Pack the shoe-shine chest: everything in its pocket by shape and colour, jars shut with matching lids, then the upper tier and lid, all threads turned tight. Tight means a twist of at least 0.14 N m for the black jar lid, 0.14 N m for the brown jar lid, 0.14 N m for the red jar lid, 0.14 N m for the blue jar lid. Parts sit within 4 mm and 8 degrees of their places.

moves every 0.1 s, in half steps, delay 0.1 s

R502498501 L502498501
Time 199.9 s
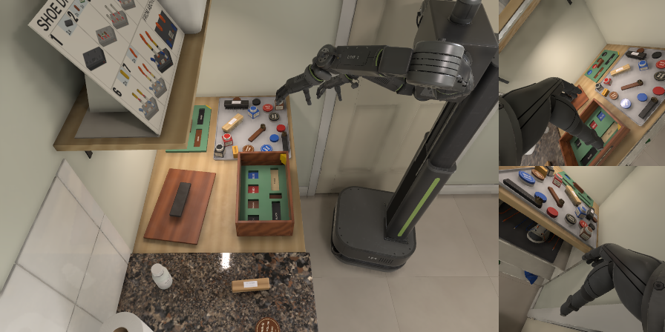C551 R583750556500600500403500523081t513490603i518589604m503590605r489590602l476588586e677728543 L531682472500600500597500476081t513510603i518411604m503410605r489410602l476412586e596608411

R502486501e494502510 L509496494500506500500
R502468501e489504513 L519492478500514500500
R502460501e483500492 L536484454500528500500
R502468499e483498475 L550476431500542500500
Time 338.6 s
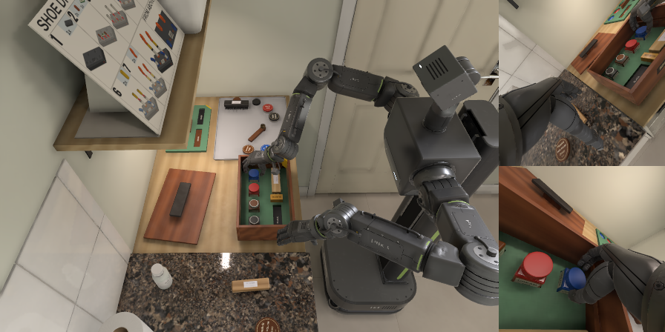C551 R496756455490599503405490529046t511510604i520568605m506569606r492534550l482535544e556682508 L528724367500600500597500474081t513510603i518411604m503410605r489410602l476412586e611663318

R503502503500444500500r500500502e516496545
R503522503498456501500r500500502
R502526501498474501500
R502516501499488498500t501503500i500497500m500497499r500500503l500500501
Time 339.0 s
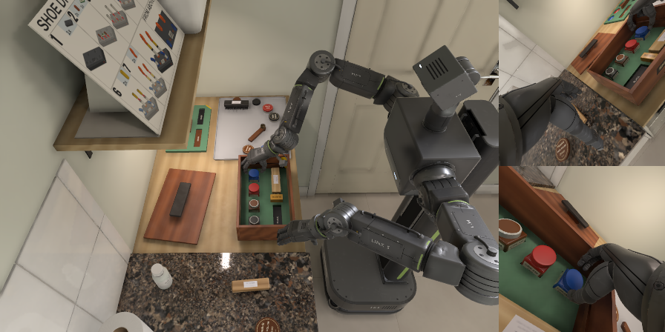C551 R497755455490599500401490496046t512510604i520569605m506569606r492534553l482533549e559680516 L528724367500600500597500474081t513510603i518411604m503410605r489410602l476412586e611664318

R501508502500496494500t501509500i500491500m500491499r500500502
R501504502501500489500t501512500i500488500m500488500
R501502502499500490500t500504500i499498500m500498500
Rt501516497i498494499m499494498r500500499l500501499
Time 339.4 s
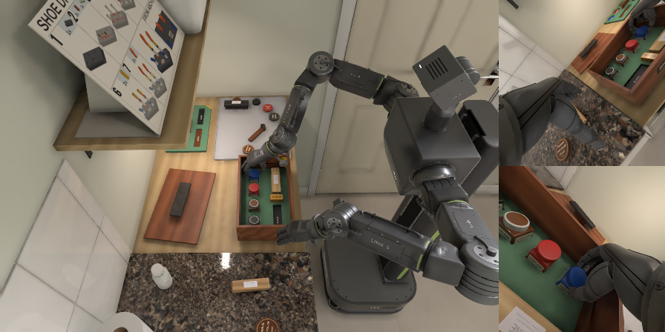C551 R496757455492600500401492491035t513515604i521563605m506563605r492534555l482533550e559682516 L528724367500600500597500474081t513510603i518411604m503410605r489410602l476412586e611663318

Rt503532488i498486496m499486494r500500497l501500498
Rt505541481i498479494m499480492
R502500501i498479493l501500498
R502500501500502500500t505541481i497476492m500477491r500500498l501500498
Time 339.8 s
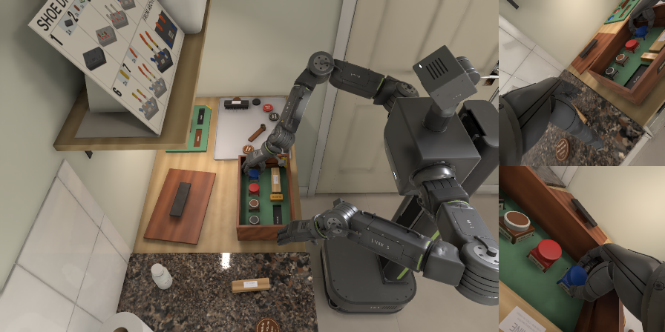C551 R496758455495600500401495491032t513519604i521562605m505563605r492534553l482533548e559682516 L528724367500600500597500474081t513510603i518411604m503410605r489410602l476412586e611664318

R502500501501514502500r500500498
R502498501501528502500t505541480r500500498l500500498
R502500501500546500500r500500498l500500498e489500464
R501500502500560500500t506539481i496478493m499479491r500500498
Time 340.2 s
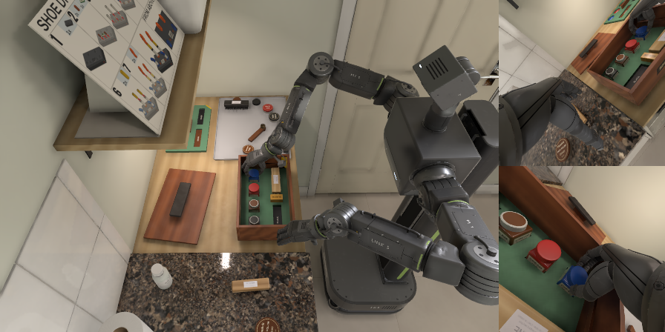C551 R497758455495600500400495497031t511518604i521561605m505562605r492534551l483533546e558682515 L528724367500600500597500474081t513510603i518411604m503410605r489410602l476412586e611663318

R501500502500560500500t508538483i496479494m499479492r500500498l500500498
R503498503501552502500t512537483i496480494r500501498
R503498505500534500500t514537484i496481494l500501499
Rt515536485i496482495m499479492
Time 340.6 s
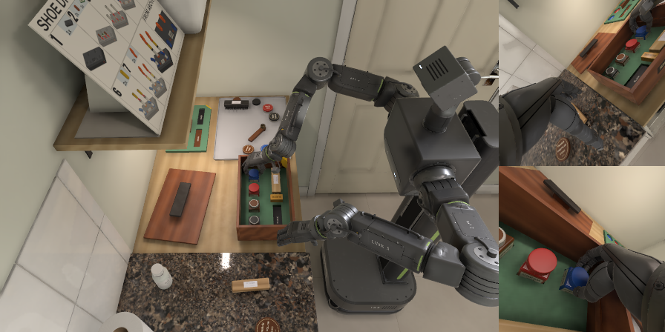C551 R496758455495600501404495528030t505519603i522560605m506563605r492534549l482533544e556682508 L528724367500600500597500474081t513510603i518411604m503410605r489410602l476412586e611663319

Rt517535486i496483495r500501499
Rm498480492l500501499
Rt518534486
Ri495483495r499501499
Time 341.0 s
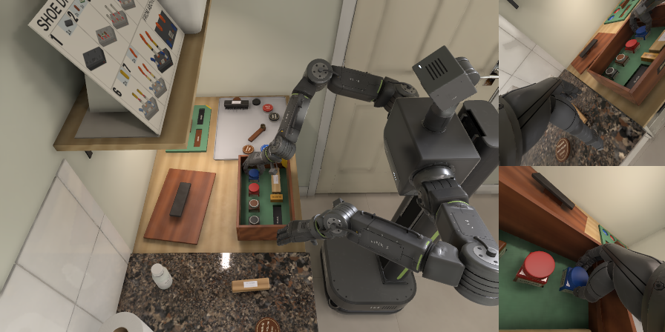C551 R496758455495600502406495535031t506519604i522560605m507563605r492535547l482534543e556683506 L528724367500600500597500474081t513510603i518411604m503410605r489410602l476412586e611663319

Rt510518496i497491498m498490497
R501498504t499500500i500499500m501500500r500500501l500500501
R501498504501502504500t499499500i501500500m500501500r501499501
R502496501503502510500t500499500i500501500m501501500
R504496501505500511500t501499500i500502500m500502500
Rt501498500i500503500m500503500
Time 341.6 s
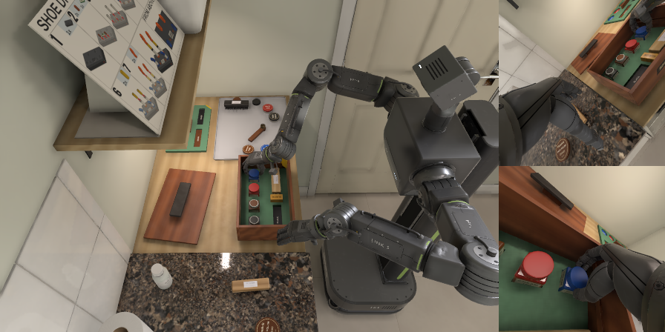C551 R496758455494600502407493535035t504516604i523562605m508565605r492535548l482535544e556683506 L528724367500600500597500474081t513510603i518411604m503410605r489410602l476412586e611663319

R502486501t504491500i499509500m499508500r500500502l501499502
R502464501t506491500i498510500m498507500r499500503l500499503e506474498
R502436506t506494501i498505500m498504500r499499503
R503410510i498500500m499499500r499499505
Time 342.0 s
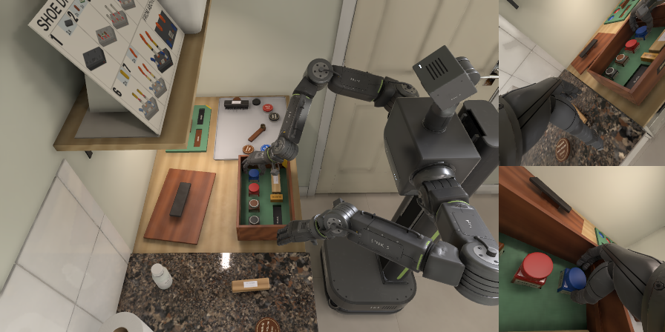C551 R496755455490599504407490535048t508510604i522570606m507571606r492535550l482534545e556681506 L528724367500600500597500474081t513510603i518411604m503410605r489410602l476412586e611664319

R504410530m499498500l500500501
R504432565t501501500r500500504l500500501
R504462602499498498500t501501500l500500501e537478586
R504484633499496498500l500500501e546492606
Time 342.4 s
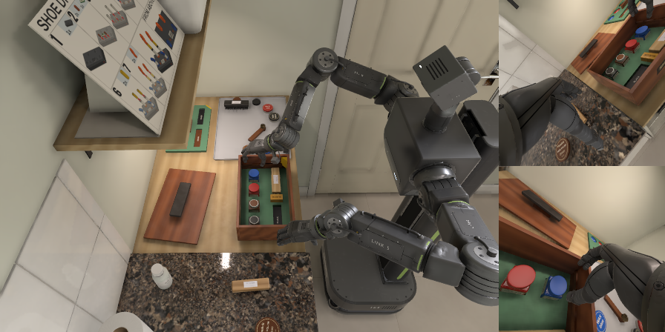C551 R496742459490599504407489535050t512508605i520570606m505571606r491534554l482534547e559673511 L528724367500600500597500474081t513510603i518411604m503410605r489410602l476412586e611663318

R506494651499494498500l501500501e557498615
R508498659499494498500l501500501e565518622
R509500661499494498500l500500501e570532618
R507500663499496496500l500500501e577540612
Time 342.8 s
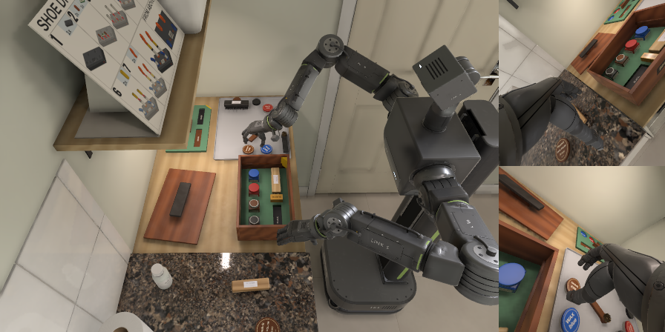C551 R497740482491600503406490532049t512508605i520570606m505570606r492534556l482533548e568673530 L528724368500600500597500474081t513510603i518411604m503410605r489410602l476412586e611663318

R507500663499496498500e578550602
R507500663499496498500
R507500661499496498500l500500501
R507498661499496498500
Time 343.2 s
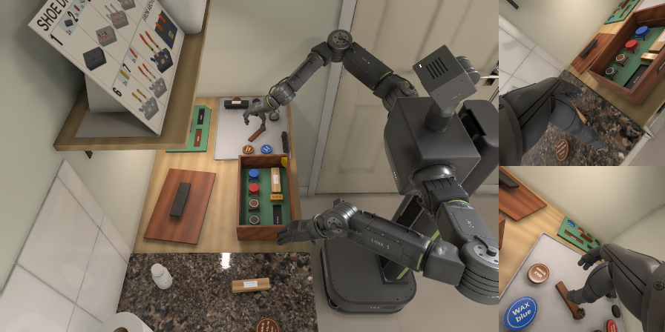C551 R498740510493600502405492530049t512508605i520570606m505570606r492534556l482533549e582680548 L528724368500600500597500474081t513510603i518411604m503410605r489410602l476412586e611663318

R507498661501494498500
R506498660l501499500
R506498660502494499500e549518529
R506498660500496500500
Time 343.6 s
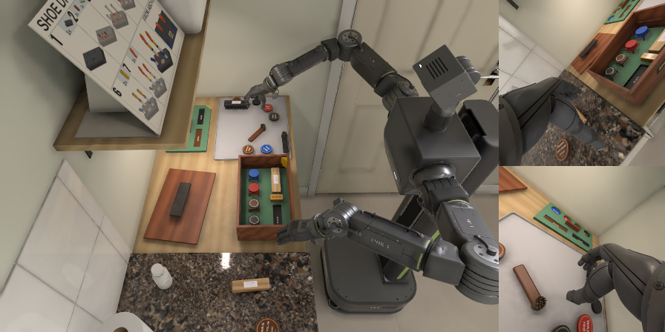C551 R499740537494600502404494527049t512508605i520570606m505570606r492534556l482533550e594686558 L528724368500600500597500474081t513510603i518411604m503410605r489410602l476412586e611663318

R507506655500496500500
R507522647500496500500
R506552620502496499500
R503586582
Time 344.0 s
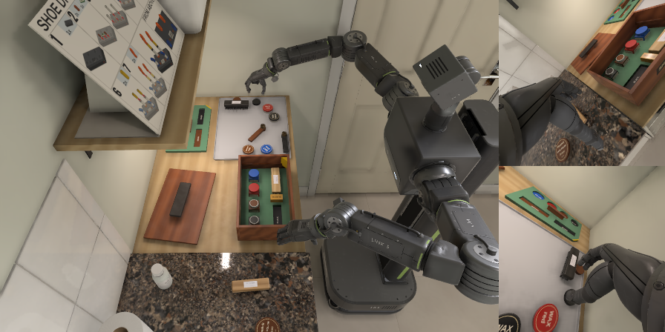C551 R500742563495600501403495524049t512508605i520570606m505570606r492534556l482533550e599689561 L528724368500600500597500474081t513510603i518411604m503410605r489410602l476412586e611663319

R503602545502498499500
R503596518
R503568505
R504536499
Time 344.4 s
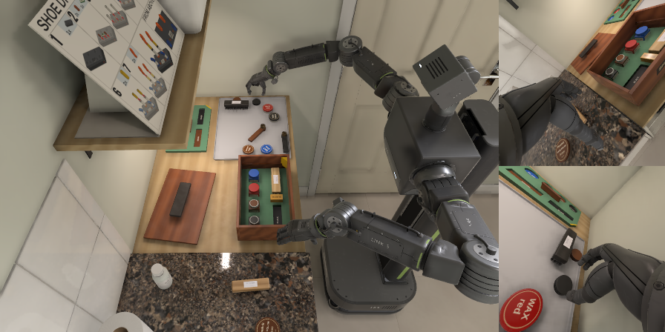C551 R500756574495600501403495523049t512508605i520570606m505570606r492534556l482533550e597695560 L528724368500600500597500474081t513510603i518411604m503410605r489410602l476412586e611663319

hold
hold
hold
hold
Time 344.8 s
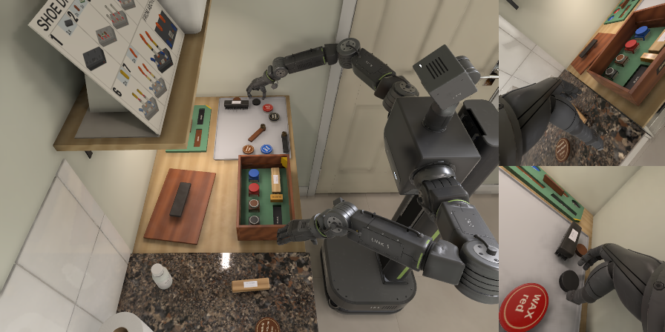C551 R500761574495600501403495523049t512508605i520570606m505570606r492534556l482533550e596696560 L528724368500600500597500474081t513510603i518411604m503410605r489410602l476412586e611663319

hold
hold
R501498496
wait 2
R501498498
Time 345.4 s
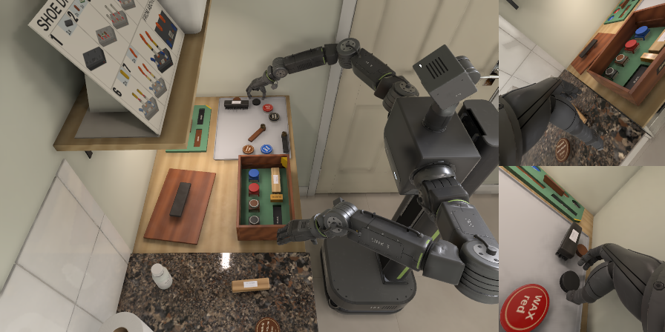C551 R500761573495600501403495523049t512508605i520570606m505570606r492534556l482533550e596696560 L528724368500600500597500474081t513510603i518411604m503410605r489410602l476412586e611663319

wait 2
R502510499
R502522499501502502500
R502530499
R501530498t500502500i500498500m500497500
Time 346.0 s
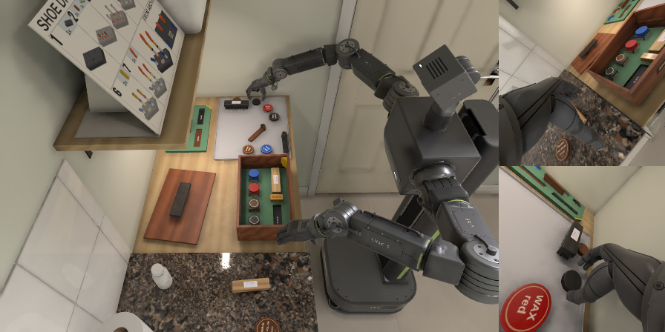C551 R500763573495600501403495523049t512508605i520570606m505570606r492534556l482533550e596697560 L528724368500600500597500474081t513510603i518411604m503410605r489410602l476412586e611663319

R501522498t500508500i500492500m500495500
Rt500510500i500490500m500495500
R502504499500500500500t500504500i500495500m500494500
Rt500504500i500496500m500494500
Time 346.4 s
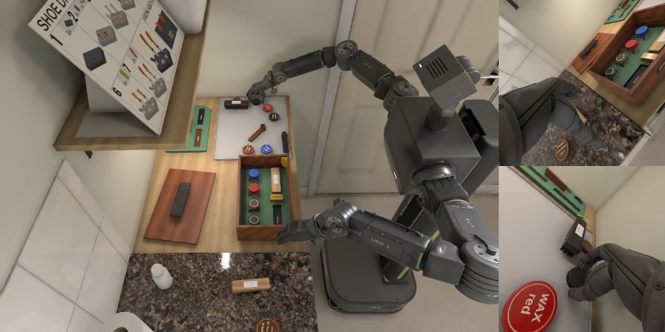C551 R500767573495600501403494523038t512514605i520563606m505566606r492534556l482533550e595698559 L528724368500600500597500474081t513510603i518411604m503410605r489410602l476412586e611663319

Rt501503499m500498499
R502498499t501510498i499494498m500497498r500500498l500501499
R502478499t502518496i499491498m500494498l500500498
R502448499t502519496i499491498m500493498r500500497
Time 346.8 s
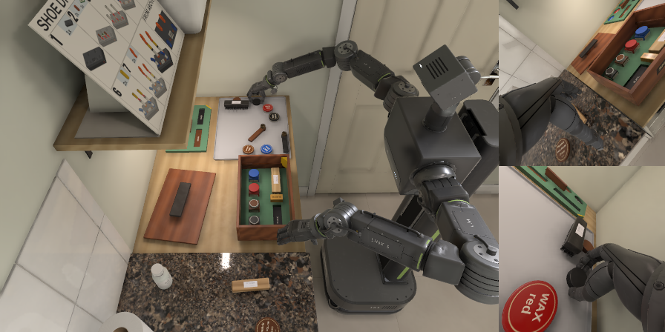C551 R500767573495600501403495523035t512515604i520561605m505563605r492534555l482533549e594698559 L528724368500600500597500474081t513510603i518411604m503410605r489410602l476412586e611663319

R502406499i499490498m500492498l501500498
R504376493500498500500i499489498r500500498l501500498
R503368472500494500500r500500498
R502382444500488500500r500500498l500500498e511464503
